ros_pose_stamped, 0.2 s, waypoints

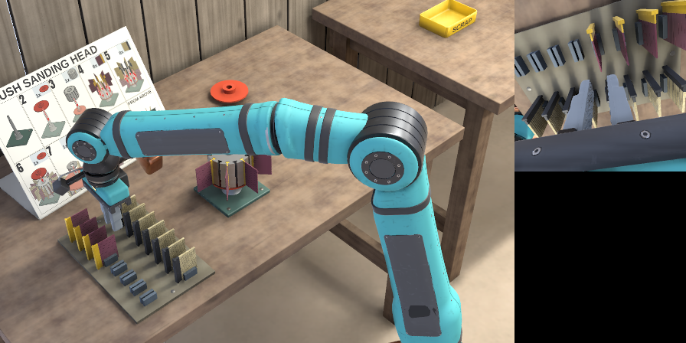R 595 424 916, 0 -1 -100, 100 6 0, 18. Camera -522 830 2025, 62 -43 -65, -59 -81 -3
pose: {position: {x: 0.5954, y: 0.4238, z: 0.9159}, orientation: {x: 0.686, y: 0.727, z: -0.005, w: 0.005}}
gripper: {position: 0.0181}

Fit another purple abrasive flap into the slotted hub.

pose: {position: {x: 0.5961, y: 0.4507, z: 0.8991}, orientation: {x: 0.673, y: 0.739, z: -0.002, w: 0.003}}
